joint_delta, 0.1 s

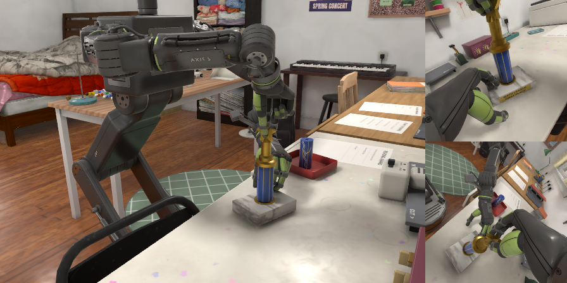R joints 89 34 -84 59 122 -83 -74, 561 -174 962, 0 1 -100, -13 99 1, 9, tips 15 35 125, 24 59 125, 7 59 126, -10 40 66, -21 39 60. L joints 59 17 -86 84 -155 30 -108, 526 -112 790, 5 -49 -87, -88 38 -26, 58, tips 15 -10 125, 24 -83 125, 6 -84 125, -10 -40 66, -21 -40 59. Torso joints 385. Base. Camera 944 -902 1211, -56 76 -32, 81 59 -2

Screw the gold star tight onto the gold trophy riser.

R502562485612462622679496t500504500i500500500m500498499r500500500l500500500 L501497494492508499497499t500500500i499500500m499501501r500500499l500500500 T501 B500500500
